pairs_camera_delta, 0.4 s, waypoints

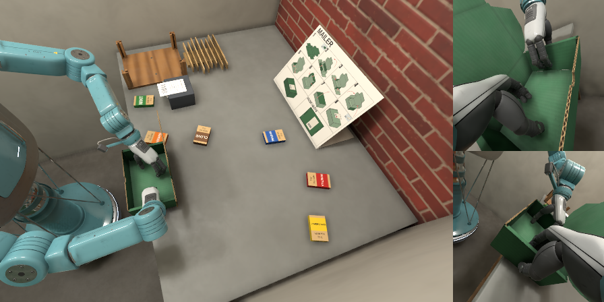R -243 188 810, -5 48 88, -29 -85 45, 19, tips 16 32 123, 21 66 125, 4 67 125. L -285 71 889, -9 63 77, -92 -35 18, 56, tips 15 -11 124, 21 -82 125, 4 -83 125. Base. Camera 1617, 5 -50 -87

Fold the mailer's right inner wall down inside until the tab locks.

R: position x=+2 y=+7 z=+0 rotation rx=+6.1 ry=-1.4 rz=+1.1 grip=-19 thumb thumb_x=+1 thumb_y=+20 thumb_z=-7 index index_x=-1 index_y=-17 index_z=-6 middle middle_x=+0 middle_y=-8 middle_z=-3 | L: position x=-5 y=+5 z=+12 rotation rx=+0.4 ry=-1.3 rz=+1.0 grip=+4 thumb thumb_x=-1 thumb_y=+2 thumb_z=+0 index index_x=+0 index_y=+0 index_z=+0 middle middle_x=+0 middle_y=-2 middle_z=+2 | base forward=+0 left=+0 turn_left=+0.0
